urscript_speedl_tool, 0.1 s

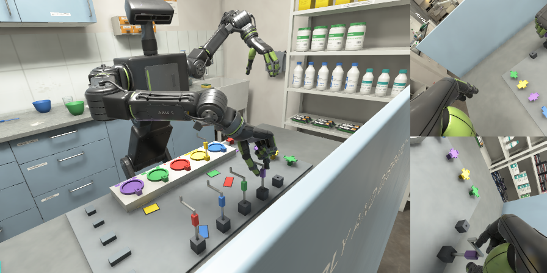R 133 320 520, 29 90 -32, 74 0 67, 15, tips 15 26 124, 15 68 125, 7 43 74, -10 40 66, -22 39 60. L 211 124 920, 0 100 0, -67 0 75, 96, tips 15 12 123, 21 -106 124, 4 -106 125, -13 -107 122, -28 -104 102. Base. Camera 423, -2 39 92, 100 6 0

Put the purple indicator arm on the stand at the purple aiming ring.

speedl(in_tool([0.007, -0.002, 0.028, 0.00, 0.00, 0.00]), a=5) # right
rq_move(216) # right
set_thumb([0.000, 0.000, 0.000]) # right
set_index([0.000, 0.000, 0.000]) # right
set_middle([0.000, 0.000, 0.000]) # right
set_ring([0.000, 0.000, 0.000]) # right
set_little([0.000, 0.000, 0.000]) # right
speedl(in_tool([0.000, 0.000, 0.000, 0.00, 0.00, 0.00]), a=5) # left
rq_move(0) # left
set_thumb([0.000, 0.000, 0.000]) # left
set_index([0.000, 0.000, 0.000]) # left
set_middle([0.000, 0.000, 0.000]) # left
set_ring([0.000, 0.000, 0.000]) # left
set_little([0.000, 0.000, 0.000]) # left
set_base([0.000, 0.000, 0.00])
